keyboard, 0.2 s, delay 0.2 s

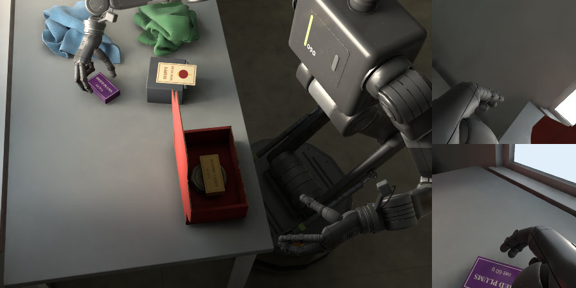R -255 1258 982, 40 82 -41, -72 0 -70, 74, tips 15 3 125, 24 91 125, 6 91 125, -10 40 66, -22 39 59. L 250 1060 466, -84 31 43, 47 3 88, 96, tips 15 12 123, 21 -106 124, 4 -106 125, -13 -107 122, -28 -104 102. Base. Camera 2057, 6 85 52, 100 -7 0

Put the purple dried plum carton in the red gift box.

R> f2 x12 thumb 0 1 0 index 0 -1 0
